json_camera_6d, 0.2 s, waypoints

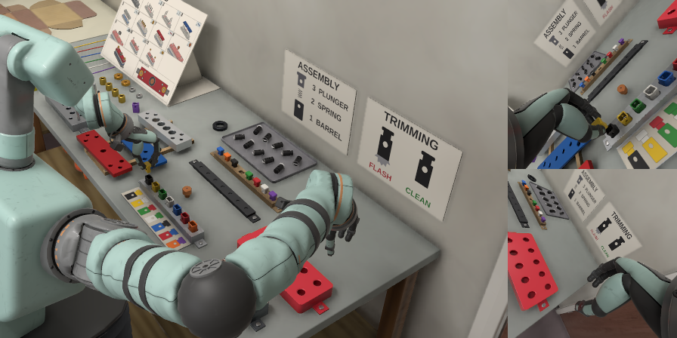R 152 133 1070, -2 80 59, 56 -48 67, 37, tips 13 14 105, 18 65 105, 3 64 106. L -258 -14 1436, -2 80 60, -81 34 -48, 11, tips 13 -26 105, 18 -49 106, 3 -50 106. Base. Camera 934, 3 -80 -60
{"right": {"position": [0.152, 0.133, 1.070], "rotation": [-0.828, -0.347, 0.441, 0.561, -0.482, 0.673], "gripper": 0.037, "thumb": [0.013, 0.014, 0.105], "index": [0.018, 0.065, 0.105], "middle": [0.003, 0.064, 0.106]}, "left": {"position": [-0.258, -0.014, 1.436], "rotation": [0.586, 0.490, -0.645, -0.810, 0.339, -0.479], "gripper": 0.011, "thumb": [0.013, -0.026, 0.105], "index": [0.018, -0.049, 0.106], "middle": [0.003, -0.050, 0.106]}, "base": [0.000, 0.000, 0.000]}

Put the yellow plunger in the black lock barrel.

{"right": {"position": [0.153, 0.133, 1.071], "rotation": [-0.828, -0.348, 0.441, 0.561, -0.482, 0.673], "gripper": 0.038, "thumb": [0.013, 0.014, 0.105], "index": [0.018, 0.065, 0.106], "middle": [0.003, 0.064, 0.106]}, "left": {"position": [-0.259, -0.007, 1.441], "rotation": [0.587, 0.492, -0.643, -0.810, 0.333, -0.483], "gripper": 0.000, "thumb": [0.013, -0.034, 0.102], "index": [0.017, -0.043, 0.104], "middle": [0.003, -0.048, 0.104]}, "base": [0.000, 0.000, 0.000]}
